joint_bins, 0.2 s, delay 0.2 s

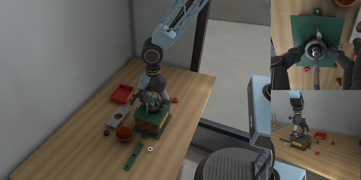R joints -14 23 -1 123 0 34 21, 572 126 130, 0 0 -100, 99 -13 0, 53, tips 0 -39 176, 30 99 175, 0 37 178, -30 95 176. Torso joints 481. Camera 366 763 767, 32 -70 -63, -93 -37 -6

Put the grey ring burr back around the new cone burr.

128 128 128 128 128 128 128 63 128 128 128 128 128 128 128 128 128 128 128 128 128
